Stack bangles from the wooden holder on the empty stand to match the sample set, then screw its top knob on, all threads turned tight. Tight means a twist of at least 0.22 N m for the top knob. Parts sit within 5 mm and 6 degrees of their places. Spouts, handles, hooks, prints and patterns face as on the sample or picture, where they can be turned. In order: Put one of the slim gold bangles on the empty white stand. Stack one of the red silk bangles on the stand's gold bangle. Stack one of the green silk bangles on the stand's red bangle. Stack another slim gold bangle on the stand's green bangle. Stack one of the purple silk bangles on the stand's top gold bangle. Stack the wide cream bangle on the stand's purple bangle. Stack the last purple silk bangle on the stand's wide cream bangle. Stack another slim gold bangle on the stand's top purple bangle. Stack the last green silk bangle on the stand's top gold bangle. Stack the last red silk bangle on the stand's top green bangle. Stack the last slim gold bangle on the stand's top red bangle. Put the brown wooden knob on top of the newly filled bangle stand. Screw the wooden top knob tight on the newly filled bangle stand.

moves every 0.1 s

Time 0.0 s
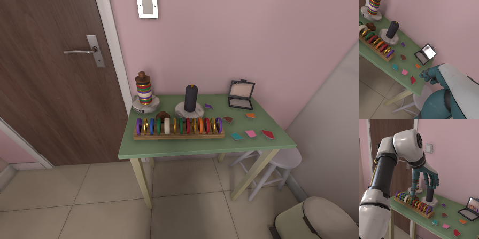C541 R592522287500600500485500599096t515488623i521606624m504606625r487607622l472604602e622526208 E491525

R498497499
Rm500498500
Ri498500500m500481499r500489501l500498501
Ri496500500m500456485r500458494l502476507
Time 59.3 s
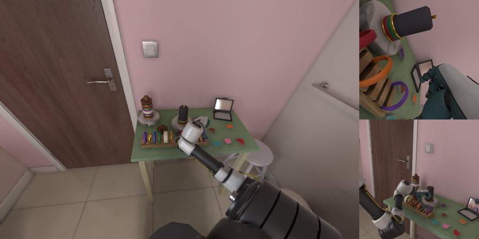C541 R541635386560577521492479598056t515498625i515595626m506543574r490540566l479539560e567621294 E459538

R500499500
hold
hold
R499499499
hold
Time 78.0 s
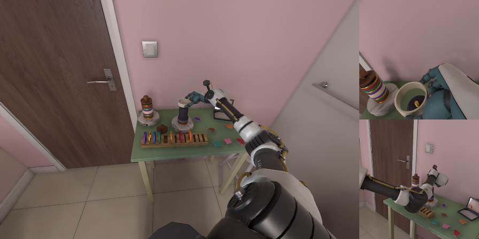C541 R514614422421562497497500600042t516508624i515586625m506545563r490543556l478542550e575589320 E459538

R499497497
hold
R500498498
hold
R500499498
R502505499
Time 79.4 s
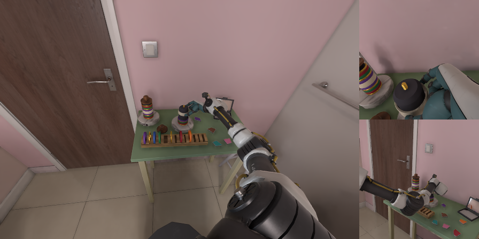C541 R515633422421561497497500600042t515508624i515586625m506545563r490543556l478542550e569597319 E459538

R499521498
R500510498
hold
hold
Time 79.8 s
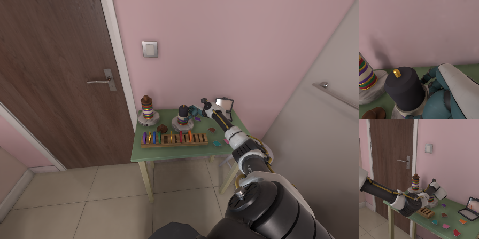C541 R515639422421561497497500600042t515508624i515586625m506545563r490543556l478542550e566599319 E459538

hold
hold
R500499498t500513500i501487500
Rt500504500i500496500
R499499498t500499500i500501500
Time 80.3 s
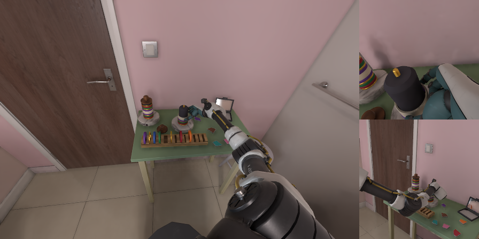C541 R515639422421562497497500600043t515508624i515587625m506545563r490543556l478542550e566599319 E459538

Rt500497500i500503500
R500496498t500495500i500505500
R500493498t500490500i500509500m500499505r500499502l500498504
R500487498t500493500i500506500m500498507r500498506l500499503
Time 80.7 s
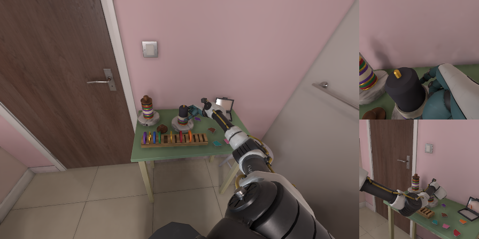C541 R515638422421561497497500600055t515500624i515595625m506544566r490542557l478541552e566599319 E459538

R501479498500499499500m500498507r500499504l501498505
R502467498500499494500m500500506
R501458498500498487500m500501504r500500502l500500502
R498453497500498483500m500501503l500500502
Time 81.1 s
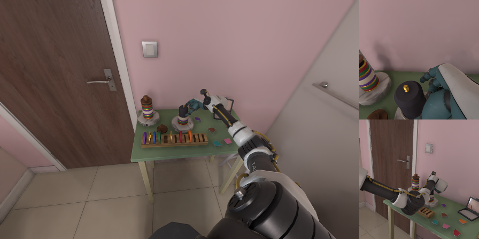C541 R516625422429570496495501600056t515498624i515596625m506543573r490541562l478540556e570595320 E459538

R494453494499497481500r500500502
R484465486499497480500r500500502l500500502
R473479479499497480500r500500502
R465493473499498480500r500500502l500500502
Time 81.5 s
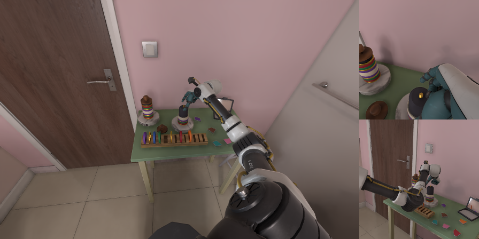C541 R509614416452587493492504600057t515498624i515596625m506544574r490541564l478540558e566594323 E459538

R463500472499498480500
R463504472499497480500r500499501
R463505472499497480500r500499501l501500500
R462506471499497479500
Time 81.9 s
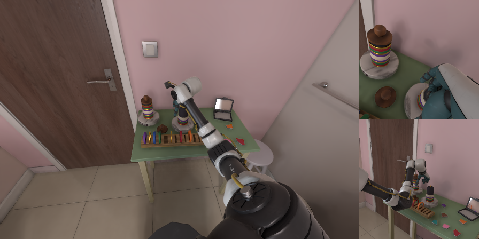C541 R496617405478597491491507599057t515498624i515596625m506544574r490540566l479539559e545605322 E459538

R462506471499497479500
R462506471499497480500
R462507471499497480500
R462508471498496479500
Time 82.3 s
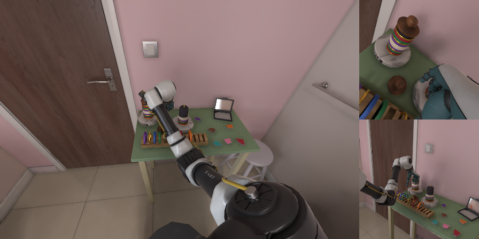C541 R481620394506599489490511599057t515498624i515596625m506544574r490540566l479540559e516611317 E459538

R463508471498497479500
R463507472499497479500
R463508473500497480500
R462511474499497480500
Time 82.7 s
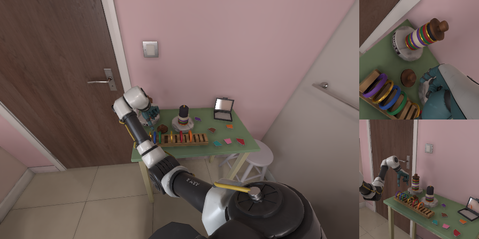C541 R467623383534593488490516598057t515498624i515596625m506544574r490540566l479540559e493609306 E459538

R464515478499498480500
R469521488500497480500
R475526498500497482500
R485523504500498487500
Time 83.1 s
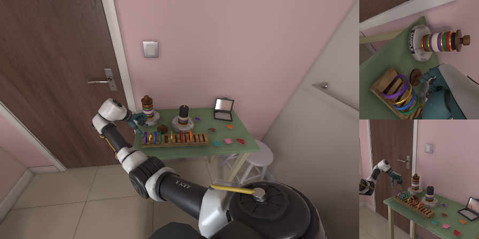C541 R456632380559580489491520598057t515498624i515596625m506544574r490540566l479540559e481603301 E459538

R494515506500499492500
R500507504500500496500
hold
hold
R500498498
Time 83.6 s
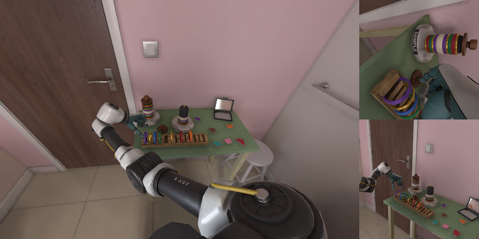C541 R456635381563577489492521597057t515498624i515596625m506544574r490540566l479540559e478599302 E459538

hold
R499504499t500503500i500497500
R499513500t500508501i500491501m500500499r500500499l500500499
R499521500t500503500i500497500m500500501r499500500l500499500
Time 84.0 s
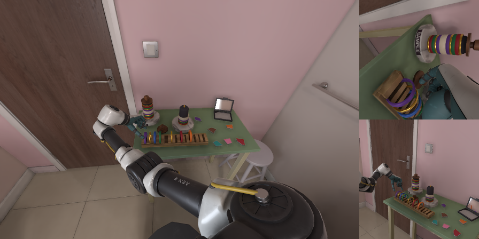C541 R455639382563577489492521597049t515503625i515590626m506544574r490540565l479539559e479599303 E459538

R499524501t500499500i500501500m500500501r500500501
R499521500r500500501l500500501
R500514500
R500507499
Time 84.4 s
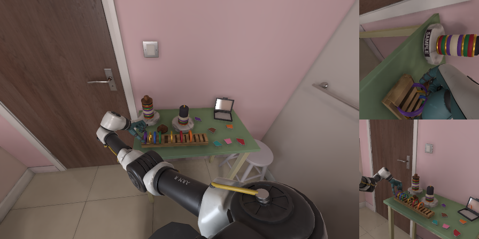C541 R455647382563577489492521597052t515501625i515592626m506544575r490540566l479539560e479598303 E459538

hold
hold
hold
Rt500510500i500489500
hold
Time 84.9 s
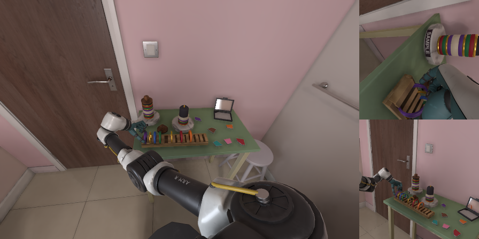C541 R455648382563577489492521597049t515503625i515590626m506544575r490540566l479539560e479598304 E459538

Rt500503500i500501500
Rt500503500i501498500m500500499r500500499l500500499
Rt500509500i501490500m500500497r500500497l500500497
Rt501514499i501485499l501500497
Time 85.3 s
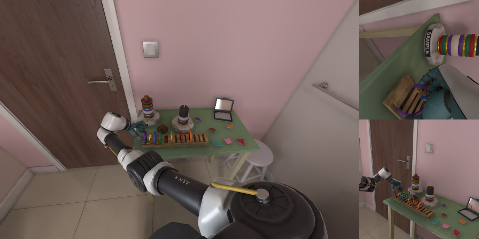C541 R455648382563577489492521597043t515507625i515586626m506544573r490540565l478539559e479598303 E459538

R500495499m500500497r500500497
R500490498t501517499i501484499m500500497r500500497l501501497
R500481498m500500497r500500497
R501475496m500500497r500500497l500500498
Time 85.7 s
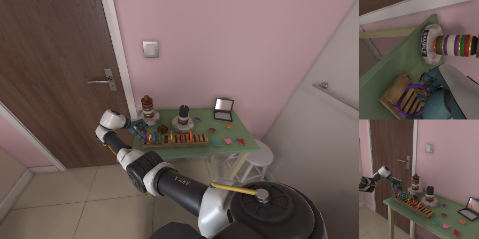C541 R455643382563577489492521597042t515508625i515585626m506544569r490540561l479540555e479599303 E459538

R501468496500500503500m500500497r500500497l500500498
R502464497499500509500
R506460501499500514500m500500497r500501497l500501498
R511460505499501518500
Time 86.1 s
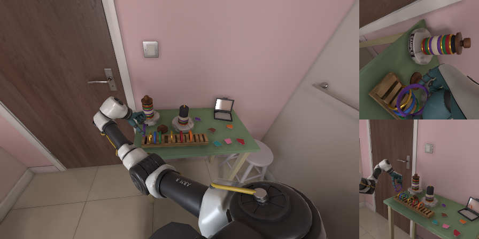C541 R456629382551585488489520597042t515508625i515585626m506544565r490541558l479541552e481601303 E459538

R516465509499501519500m500500497l500501498
R522470513499501520500m500501498r499501499l500501499
R528478516499501520500
R532484519499501520500
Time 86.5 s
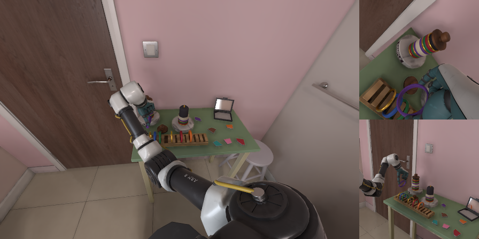C541 R465620388525596487485518597042t515508625i515585626m506545563r490541556l478542551e490605309 E459538

R533489520499501520500r500502499
R533492520499501520500
R533493520499501520500
R533494520499501520500
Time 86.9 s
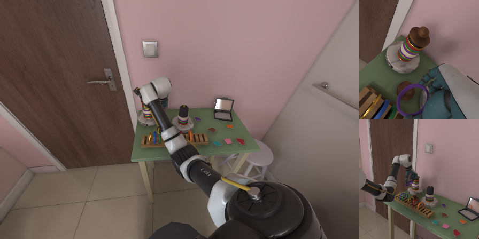C541 R477617397497599485481514597042t515508625i515585626m506545563r490543556l478542551e510608318 E459538

R533494520499501520500
R534495520499501521500
R533495520499501521500
R533495520499501521500
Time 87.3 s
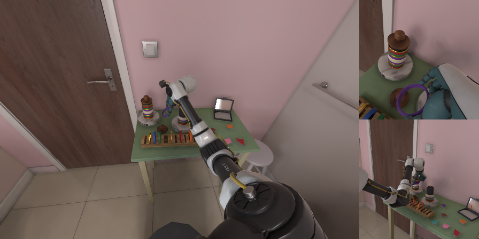C541 R489616406469594484479510597042t515508625i515585626m506545563r490543556l478542551e537605324 E459538

R533495520499501521500
R533495520499501520500
R533496521500501520500
R532497521500501521500
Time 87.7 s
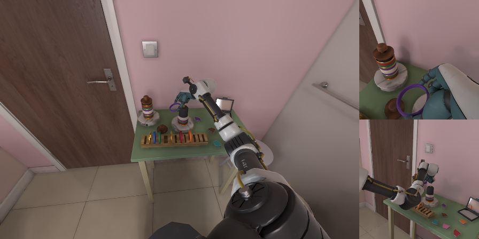C541 R502614414444581483478505597042t515508625i515585626m506545563r490543556l478542551e559596325 E459538

R532498520499501520500
R531499519499501519500
R524501515500501516500
R516504509500501512500
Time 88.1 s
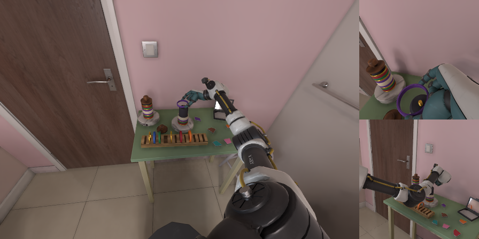C541 R512614422426565483478501598042t515508625i515585626m506545563r490543556l478542551e565589326 E459538

R508504503500501507500
hold
hold
hold
hold
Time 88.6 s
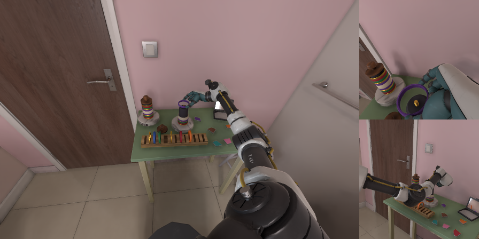C541 R514615423423562483479500598042t515508625i515585626m506545563r490543556l478542551e565589326 E459538

R500505498
R501511499499500501500
R501515499
R501514498
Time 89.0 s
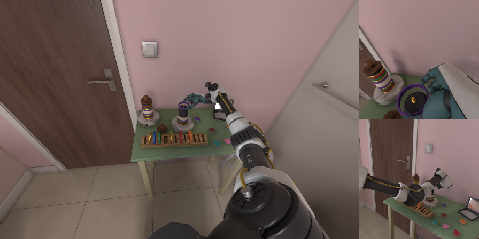C541 R514620423423561483479501598042t515508625i515585626m506545563r490543556l478542551e563590327 E459538

R500513497
R500514497
R500519498
R499524498
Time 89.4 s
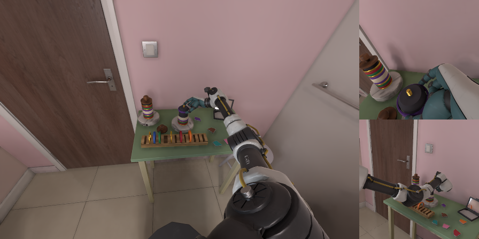C541 R514627423423561483479501598042t515508625i515585626m506545563r490543556l478542551e560592327 E459538

R499522498
R500516498
R500507497
hold
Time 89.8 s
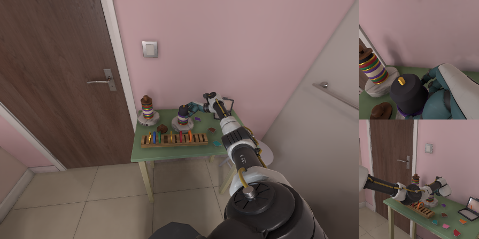C541 R514635423422561483479501598042t515508625i515585626m506545563r490543556l478542551e556592328 E459538

hold
R500497498
hold
hold
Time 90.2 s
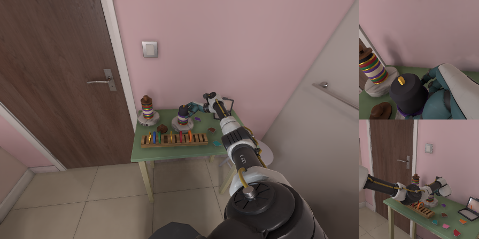C541 R514635423423561483479501598042t515508625i515585626m506545563r490543556l478542551e556592328 E459538

R500498497t500509500i500492500
R500499497t499500500i500499500
Rt500498500i500502500
Rt500496500i500504500
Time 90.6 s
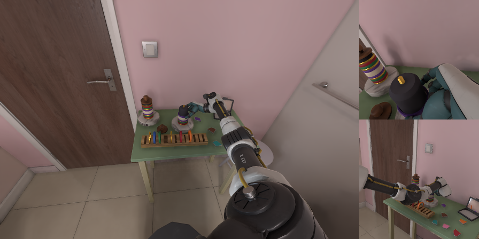C541 R514635423423561483479501598045t515506625i515587626m506545563r490543556l478542551e556592328 E459538

R499497497t500492500i500509500m500499503r500499502l500499501
R499494498i500508500m500500506r500496503l500500503
R500486498m500500506r500499505l500499503
R501478498t500499500i500501500m500500506r500499504l501498506
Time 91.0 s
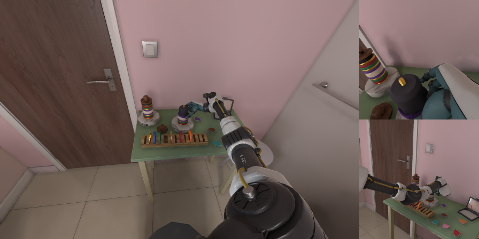C541 R514634423423561483479501598056t515498625i515595626m506544568r490540559l478541554e557592328 E459538

R502469497501500494500m500499505r500501505
R501463497502500487500
R500460498502500482500m500500502r500500502l500500502
R499461498502500481500r500500502
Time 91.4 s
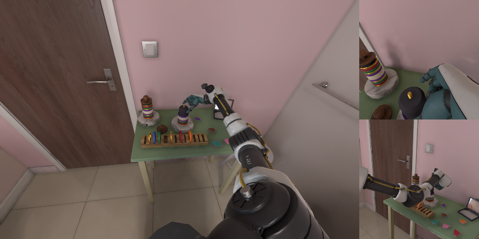C541 R515621423433572484479502598056t515498625i515595626m506543573r490541564l478539559e562591326 E459538

R497463494502500480500m500500501
R495467489502500480500r500500502
R490478480502500480500r500499501
R486491472502500480500
